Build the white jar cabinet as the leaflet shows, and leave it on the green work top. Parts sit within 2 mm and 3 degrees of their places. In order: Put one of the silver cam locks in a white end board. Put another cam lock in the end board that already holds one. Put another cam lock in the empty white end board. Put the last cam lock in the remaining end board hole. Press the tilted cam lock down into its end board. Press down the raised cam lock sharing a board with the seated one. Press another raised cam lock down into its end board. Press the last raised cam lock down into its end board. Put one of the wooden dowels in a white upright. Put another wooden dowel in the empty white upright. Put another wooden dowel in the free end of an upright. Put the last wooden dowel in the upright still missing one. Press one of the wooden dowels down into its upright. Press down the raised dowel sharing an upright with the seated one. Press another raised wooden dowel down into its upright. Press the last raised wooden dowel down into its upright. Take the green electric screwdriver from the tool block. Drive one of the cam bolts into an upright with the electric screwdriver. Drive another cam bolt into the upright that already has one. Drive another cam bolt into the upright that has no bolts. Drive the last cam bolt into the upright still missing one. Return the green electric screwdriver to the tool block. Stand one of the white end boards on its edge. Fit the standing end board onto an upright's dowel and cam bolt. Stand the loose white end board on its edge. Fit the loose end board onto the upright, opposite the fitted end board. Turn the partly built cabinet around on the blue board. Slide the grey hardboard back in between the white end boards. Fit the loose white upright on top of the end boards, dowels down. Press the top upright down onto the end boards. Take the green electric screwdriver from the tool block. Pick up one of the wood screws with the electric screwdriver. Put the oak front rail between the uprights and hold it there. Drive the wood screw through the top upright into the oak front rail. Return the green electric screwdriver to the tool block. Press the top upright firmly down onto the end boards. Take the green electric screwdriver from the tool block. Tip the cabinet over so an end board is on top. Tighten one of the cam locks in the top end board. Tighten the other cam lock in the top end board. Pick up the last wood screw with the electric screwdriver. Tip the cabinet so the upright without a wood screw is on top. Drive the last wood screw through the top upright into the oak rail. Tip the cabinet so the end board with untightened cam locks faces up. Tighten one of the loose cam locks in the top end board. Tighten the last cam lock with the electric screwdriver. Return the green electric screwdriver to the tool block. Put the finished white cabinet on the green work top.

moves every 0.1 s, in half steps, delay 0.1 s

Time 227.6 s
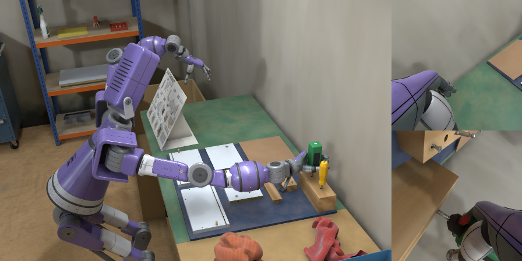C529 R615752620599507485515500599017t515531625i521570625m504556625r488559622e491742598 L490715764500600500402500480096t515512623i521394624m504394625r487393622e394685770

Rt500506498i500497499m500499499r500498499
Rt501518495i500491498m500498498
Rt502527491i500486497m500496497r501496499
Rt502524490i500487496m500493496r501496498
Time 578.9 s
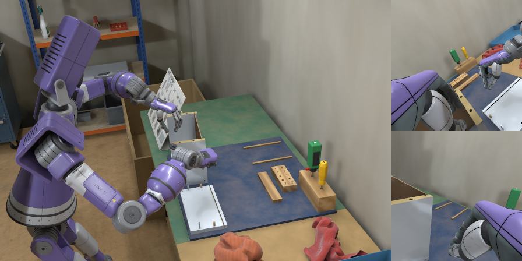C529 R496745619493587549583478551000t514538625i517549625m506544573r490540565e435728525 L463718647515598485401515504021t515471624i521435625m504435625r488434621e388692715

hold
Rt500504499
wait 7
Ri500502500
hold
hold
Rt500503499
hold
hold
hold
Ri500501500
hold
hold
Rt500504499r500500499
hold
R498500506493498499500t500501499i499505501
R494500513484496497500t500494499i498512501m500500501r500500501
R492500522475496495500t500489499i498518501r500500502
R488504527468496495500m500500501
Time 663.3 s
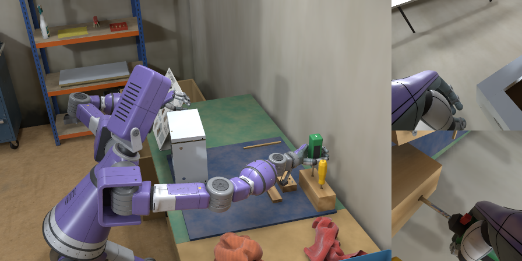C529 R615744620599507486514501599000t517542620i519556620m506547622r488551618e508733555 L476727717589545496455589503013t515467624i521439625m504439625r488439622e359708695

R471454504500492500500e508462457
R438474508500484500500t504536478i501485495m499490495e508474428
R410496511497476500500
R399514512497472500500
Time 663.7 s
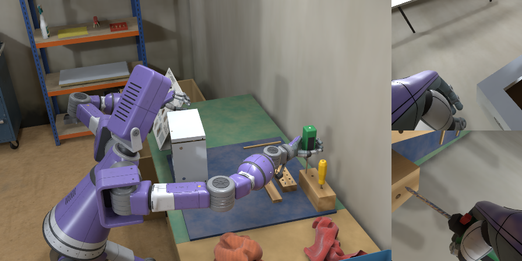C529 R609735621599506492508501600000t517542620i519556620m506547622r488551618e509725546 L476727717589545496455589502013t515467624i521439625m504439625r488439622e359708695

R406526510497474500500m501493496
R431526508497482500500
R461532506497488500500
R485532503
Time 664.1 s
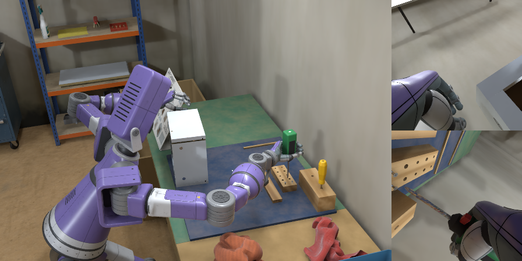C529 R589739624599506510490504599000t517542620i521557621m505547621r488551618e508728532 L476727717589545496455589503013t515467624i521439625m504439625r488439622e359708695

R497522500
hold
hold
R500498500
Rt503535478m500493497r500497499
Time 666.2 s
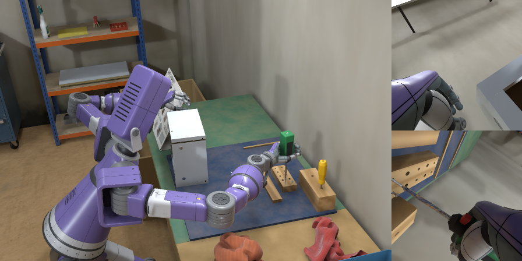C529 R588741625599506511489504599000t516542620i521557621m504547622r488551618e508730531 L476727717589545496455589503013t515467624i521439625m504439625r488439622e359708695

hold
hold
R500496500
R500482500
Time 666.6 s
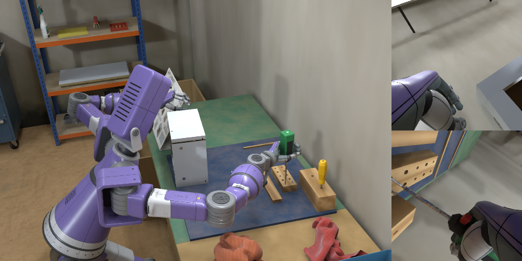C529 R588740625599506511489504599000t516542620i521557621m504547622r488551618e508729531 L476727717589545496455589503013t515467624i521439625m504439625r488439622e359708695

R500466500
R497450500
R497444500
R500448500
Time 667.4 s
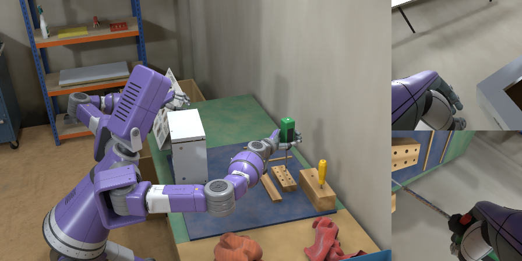C529 R588726625599506511489504599000t516542620i521556621m504547622r488551618e508717531 L476727717589545496455589502013t515467624i521439625m504439625r488439622e359708695

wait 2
R500490500 L498492499e503488500
R498478499e499490502 L497480500e503470500
R497462500e496482502 L497466500501500498500e503454503
R497452500e495472503 L500454500e503446503
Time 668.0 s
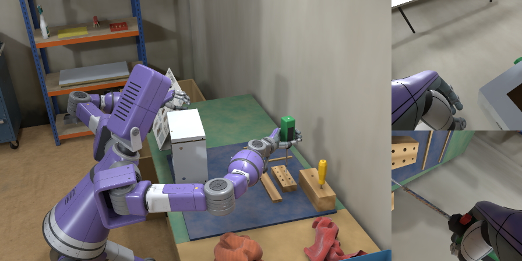C529 R588723625599506511489504599000t516542620i521556621m504547622r488551618e508716531 L476725717589545496455589502013t515467624i521439625m504439625r488439622e359705694

R499442502500500500500e495460503 L500446500e502444501
R500446500t502534480r501496499e495460503 L499448502498500499500e500446500
R498446499e493458502 L497450500e499450502
R498452499500500500500e493458502 L498454499e499452502
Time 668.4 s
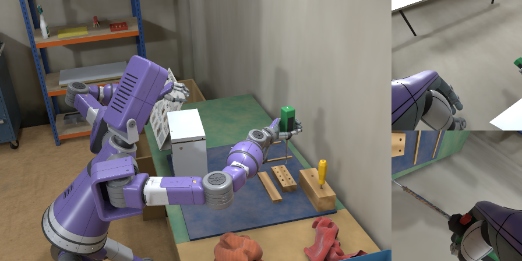C529 R588712625599505511489504599000t516542620i521556621m504547622r488551618e507709532 L476714717590544496456590503013t515467624i521439625m504439625r488439622e359693695

R500454500e493460502 L500456500e497456503
R500456500e492460504 L500458500e499458504
R498458499e492460504 L500460500e498460506
R497452500e491454505 L498456499501500498500e496456505
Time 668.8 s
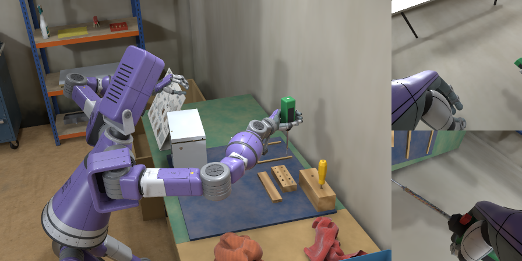C529 R588702625599505511489504599000t516542620i521556621m504547622r489551619e505701532 L476705717590543496457590503013t515467624i521439625m504439625r488439621e359684695

R497456500e489456507 L497456500e496456505
R500454500502500501500e489454507 L497456500e496456505
R500458500e486456507 L500460500e496460507
R498462499e485456508 L501460498e498458509
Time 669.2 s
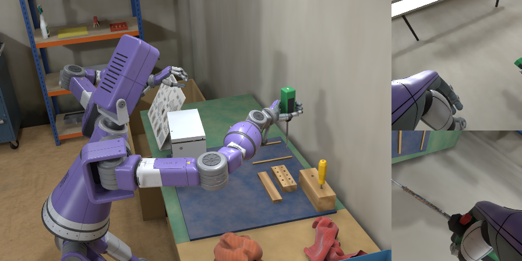C529 R588692625599505511489504599000t516542620i521556621m504547622r489551619e503692534 L476695717590543496457590503013t515467624i521439625m504439625r488439622e358675696

R499462502e483454511 L500460500e497456510
R500472500r500495497e480458515 L500470500499500502500e498458512
R503488500e482470516 L502484501e501466514
R503506500499500504500e490488512 L504498501499500504500e505478509
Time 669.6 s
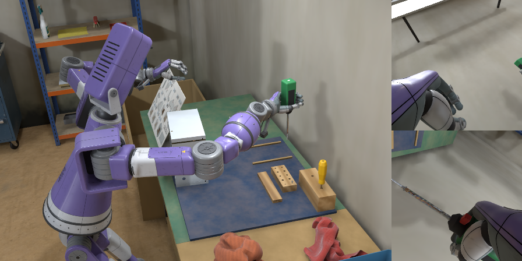C529 R588685625599505511489504599000t516542620i521556621m504547622r488551618e500683536 L476688717590543496457590503013t515467624i521439625m504439625r488439622e358666698

R502514501r500498499e498500506 Le505492504
Re503500500
hold
hold
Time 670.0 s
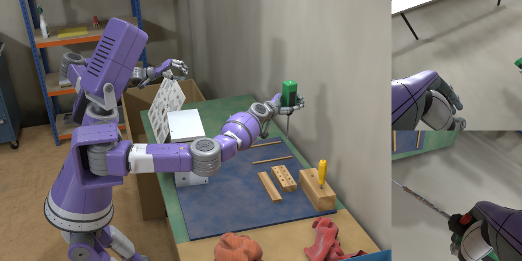C529 R589687625599507511489504599000t516542620i521556621m504547622r488550617e498683538 L477688717589545495455589502013t515467624i521439625m504439625r488439622e358663700

hold
B499497500
B497492500
Rt502534481i499484494r500499500 B496485500
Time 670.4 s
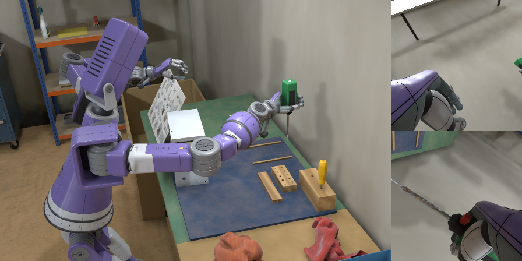C529 R588686625599506511489504599000t516542620i521556621m504547622r488550617e498683537 L476688717589545496455589502013t515467624i521439625m504439625r488439622e358663699

B494478500
B492473499
B491469499
R498496499 B490466499
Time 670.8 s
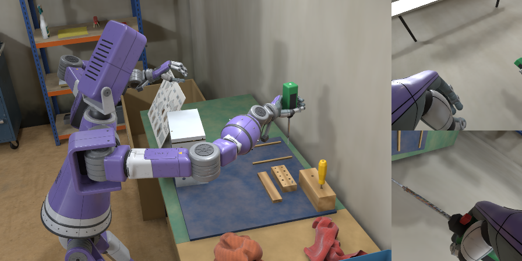C529 R588686618599506511489504599000t515542621i520556621m504547622r488550618e498683529 L476688710589545495455589502013t515467624i521439625m504439625r488439621e358663691

B490465500
B489464500
B490465500
B491468499
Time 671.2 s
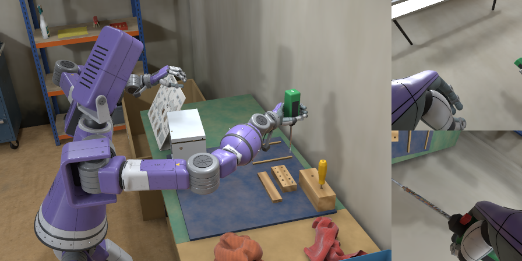C529 R587686601599506511489504599000t515542621i520556621m504547622r488551618e497682513 L475688693589545495455589502013t515467624i521439625m504439625r488439622e357663676

L499500502 B492472499
B493477500
B495482500
B497489500
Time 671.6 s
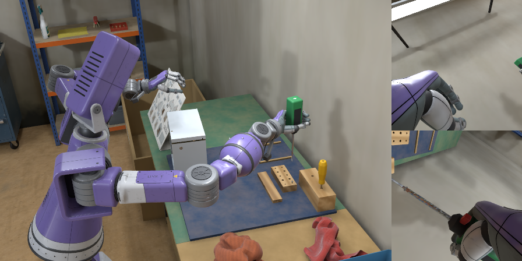C529 R586686588599506511489504599000t515542621i520556621m504547622r488551618e496682500 L474687681589545495455589503013t515467624i521439625m504439625r488439622e356663663

hold
hold
hold
hold
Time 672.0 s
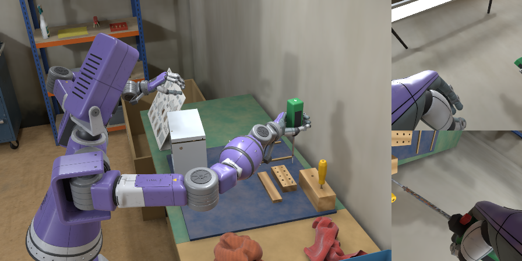C529 R586686585599506511489504599000t515542621i520556621m504547622r488551618e495682497 L474688677589545495455589503013t515467624i521439625m504439625r488439622e356663660

hold
hold
L500500500
hold
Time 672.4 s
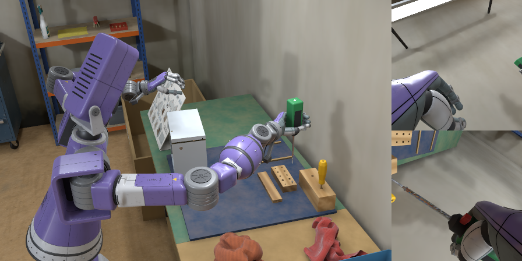C529 R586686585599506510489504599000t515542621i520556621m504547622r488551618e496682497 L474687677589545495455589503013t515467624i521439625m504439625r488439622e356663660

hold
hold
hold
Le493516499
Le487532500
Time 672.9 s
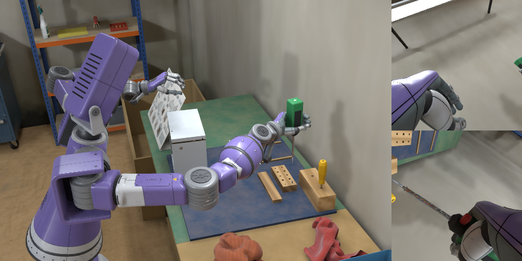C529 R586686585599506510489504599000t515542621i520556621m504547622r488551618e496682497 L474688677589545495455589503013t515467624i521439625m504439625r488439621e356663660

Le487540500
Le490538500
Le488540498
Le491538498
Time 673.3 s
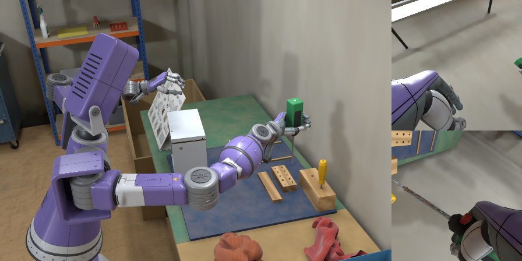C529 R586686585599506511489504599000t515542621i520556621m504547622r488551618e496682497 L474688677589545495455589502013t515467624i521439625m504439625r488439621e354671660

Le491532498
hold
hold
hold
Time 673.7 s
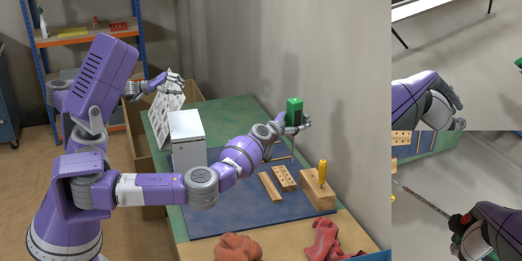C529 R586686585599506511489504599000t515542621i520556621m504547622r488551618e495682497 L474687677589545495456590502013t515467624i521439625m504439625r488439622e352677660

hold
L504502498t500501500i500499500m500499500r500499500
Rt501534480i500483493m501491495 L520510488499498507500t500507500i500493500m500494500r500493500
L542520475500496516500t500512500i500488500m500488500r500488500
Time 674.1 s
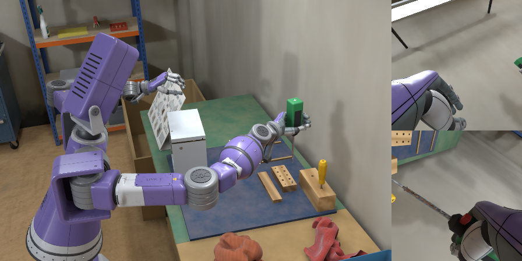C529 R586686585599506510489504599000t515542621i520556621m504547622r488551618e495682498 L475688677589545495455589502014t515468624i521438625m504438625r488438621e352677660

L561526465501494521500t500517500i500484500m500484500r500487500
Rt501534481i499485495 L572532461500494526500i500488500r500488500
L569534461500494526500i500493500m500493500
Re502496501 L562530463499494523500e558562524
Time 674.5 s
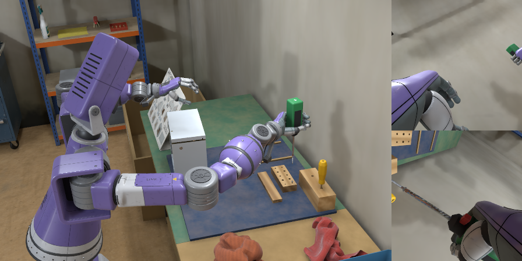C529 R586686585599506510489504599000t515542621i520556621m505547622r488551618e495682498 L487695670581559498441581500047t515484624i521422625m504422625r488423622e360681664

Ri501483493 L559526463501496521500e562536523
L563528464501494521500e575498526
Ri499485494 L577534457501492527500
Rt502533481i496499501m500490495 L585536454501490530500
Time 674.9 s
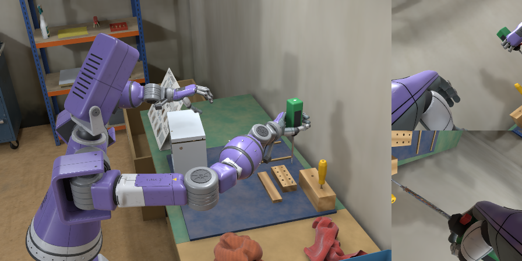C529 R586686585599506510489504599000t515543620i526550619m505548622r488551618e496683497 L501702662570572501429570497050t515486624i521421625m504421625r488421622e373689670

Ri496502502m501489494r501497499 L589540452500490531500
Ri497493498 L589542449500492531500
Ri497486495 L589544449500492531500
Rt502529483i497484493m502490495 L590544448500492531500
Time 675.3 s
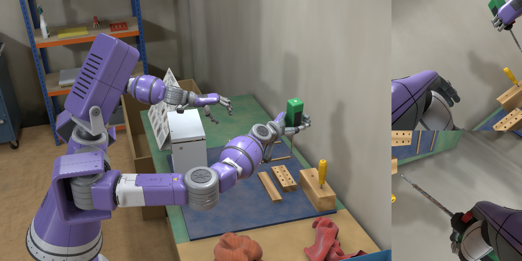C529 R586686585599506510489504599000t515545620i523557622m503548622r488550617e496682497 L516710654554584505416554493050t515486624i521421625m504421625r488421622e399675674

L590544448500492531500
L591542450500492531500
L591542450500492531500e629482435
L589550449499492530500e625496424
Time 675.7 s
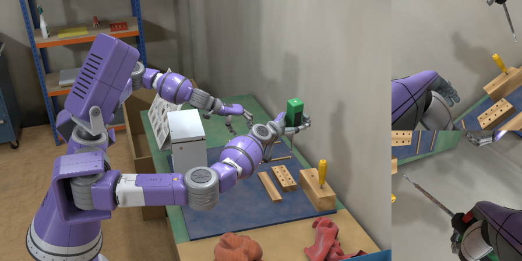C529 R586686585599506510489504599000t515545620i521555621m503548622r489549617e496682497 L537721642530595508406531487050t515486624i521421625m504421625r488421622e428665666

L581558453498492527500
L569564461499494523500
L554570469500496516500
L539580478500498510500
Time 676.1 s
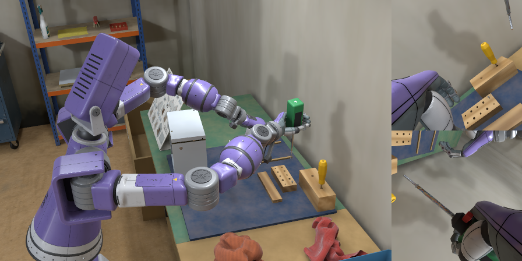C529 R586686585599506510489504599000t515545620i521555621m503548622r489549617e496682497 L552733633511599508402512482050t515486624i521421625m504421625r488421622e452666650

L526582488501498506500
L518584491500498503500e529548465
L515588492500500503500e526552462
L514588493e523558462
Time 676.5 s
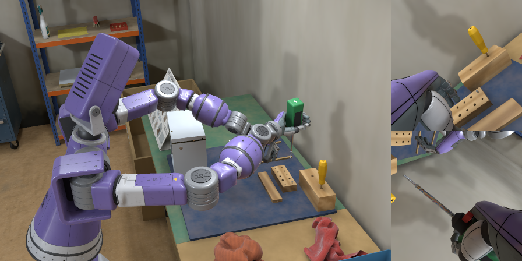C529 R586686585599506510489504599000t515545620i521555621m503548622r489549617e496682497 L558751630506600508402507480050t515486624i521421625m504421625r488421622e462677640

L514588493499500502500e520564460
L512580495
L511566493500498500500
L507546495
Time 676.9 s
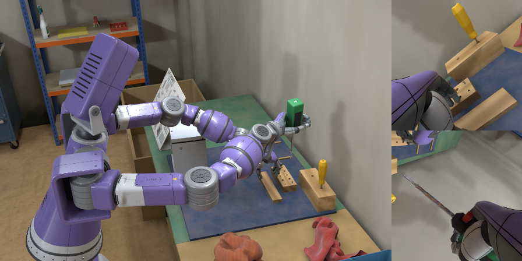C529 R586686585599506510489504599000t515545620i521555621m503548622r489549617e495682497 L560768629504600507402505480050t515486624i521421625m504421625r488421622e466690631

hold
L502504501
Rt503529483i499485494m502489495
hold
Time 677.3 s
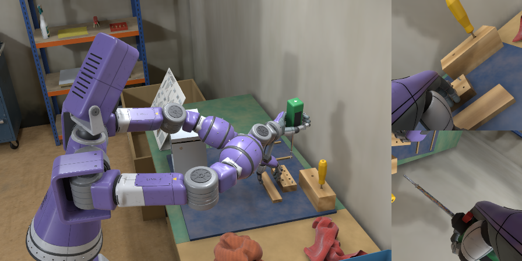C529 R586686585599506511489504599000t515545620i521555621m503548622r489549617e495682497 L561773628504600508402506480050t515486624i521421625m504421625r488421622e467695627

L500506500
L501518498500502500500
Ri498487494m501488493 L501528498
L501530498
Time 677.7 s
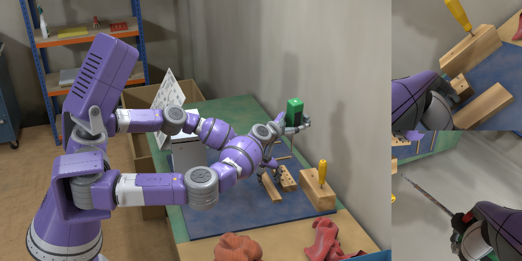C529 R586686585599506510489504599000t515545620i522555621m504548622r489549617e495682497 L561775628504600508402505481050t515486624i521421625m504421625r488421622e467697626

L502526501
L498526499m500497501
Rt503529483i499485494m501489494 L497528500t500494500i500505500m500502501r500505500
L494528501m500502502
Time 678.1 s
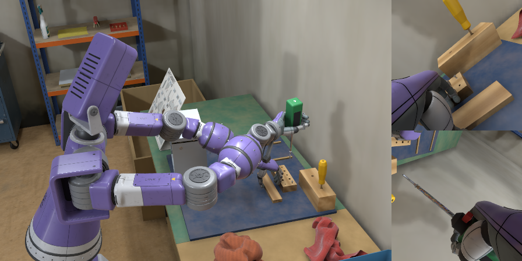C529 R585686585599506511489504599000t515545620i521555621m504548621r489549617e495682498 L562777628507599508402508480046t515486624i521422625m504426624r488421622e468701623

Li500505500m500501502r500505500
Ri498487494 Lt500501500i500504500m500501502r500505500
Lt500502500i500505500m500501502r500505500
Li500504500r500505500
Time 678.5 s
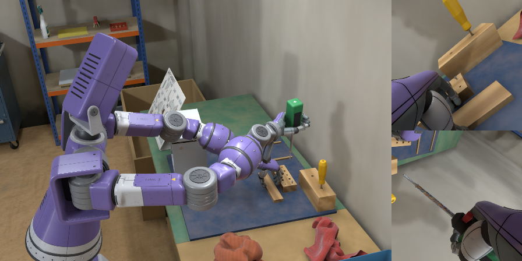C529 R585686584599506510489504599000t515545620i521554621m504548621r489549617e495682498 L563777628508599509402510481037t515482624i521428625m504430623r488427622e468701622

Ri499485493r499500501 Li500504500m500501502r500505500
Li500504500m500501502r500505500
Ri500483493m502489495 Li500504500m500501502r500505500
Rt503530483i502481491r500500501 Li500504500m501502502r500505500
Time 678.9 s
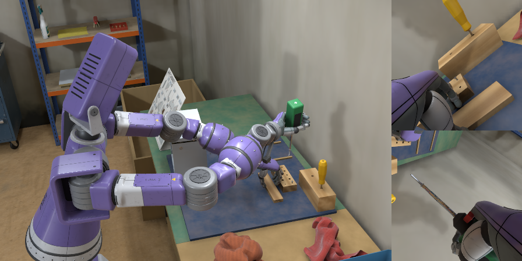C529 R585686585599506510489504599000t514545620i517555620m504547621r488549618e495682498 L563777628508599509402510481035t515483624i521433625m503431624r488434622e468701622

Ri501483492 Li500504500r500505500
Ri497493497m502489494r501498500 Li500504500r500505500
Ri498491496 Li500505500m500503501r500505500
Ri500487494r500499500 Li500505500r500505500
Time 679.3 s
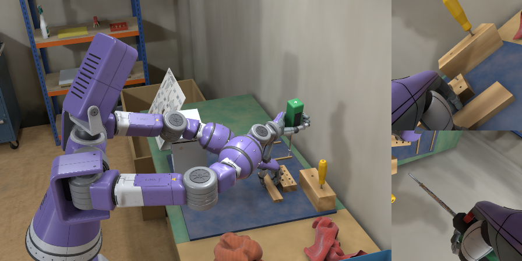C529 R585686585599506511489504599000t514545620i521553620m503548622r488549619e495682498 L563777628508599509402510481033t515483624i521438625m504432625r488440622e468701622

Li500505500r500505500
Ri499488494 Li500500499m500503501r500505500
Ri498491496 Li500499500m500504501r500505500
Ri497492497r500500499
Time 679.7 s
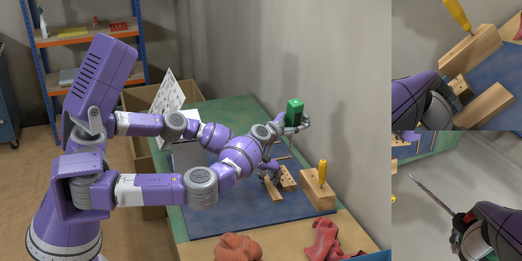C529 R585686585599506511489504599000t515545620i523551620m504547622r488549619e495682497 L564777628508599509402510481032t515483624i521441626m504432625r488445622e468701622

Lt501487499i500505499m501502500r500495500
Ri498490496r501498499 Lt503466491i499517493m501508497
Rt504529484i499488494m502490495r501495497 Lt504459486i499522491m501511496
Lt503467486i499518492m501513496r499500500
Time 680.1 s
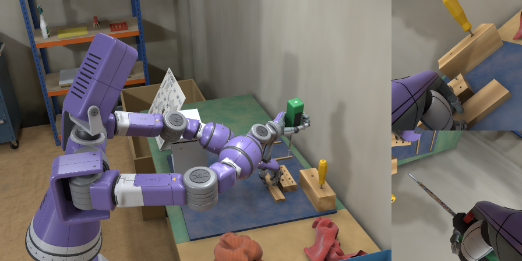C529 R585686585599506511489504599000t514545620i522553621m504547622r488548618e495682497 L564777628508599509402510481006t516463621i521450622m504433624r488443622e468701622

Lt503480490m500510498r500503500
Rt504529483i498490495m502490495 L488524498498500509500t504484492i495514494m500503501r500505500
Lt506483492i499517493m500504501r500505500
Lt507481491i499518493m501505500r500504500
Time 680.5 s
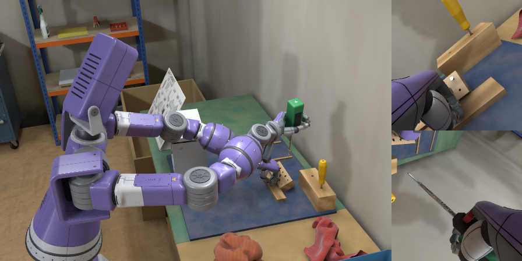C529 R585686585599506510489504599000t515545620i522552620m504547622r489546616e495682497 L563778628506599508402508481000t512453617i521453622m504446621r488446622e468702622

Lt507479489i498519491m500507499
Lt507483492i498514493m500506499
Lt505490496i499509496m500504500
Lt504498499i500504498m500502500
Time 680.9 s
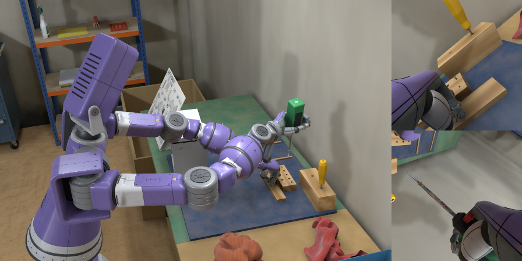C529 R586686585599506510489504599000t515545620i522552620m505548622r489546616e495682497 L563777628506600508402507480000t511452618i521455623m504447623r488449622e468702622

Lt503505502i500499501m500499501
Lt502510503i501495502m500498502
Lt502509503
Lm500499501
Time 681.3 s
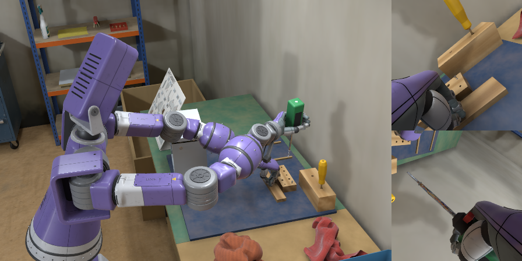C529 R585686585599506511489504599000t515545620i522552620m505548622r489546616e495682497 L563777628506600508402507480000t511459620i521455624m504446625r488449622e468701622

L490528497t502504501
hold
Lt502492497i500501500m500502499
Lt505474488i499511495m501507496
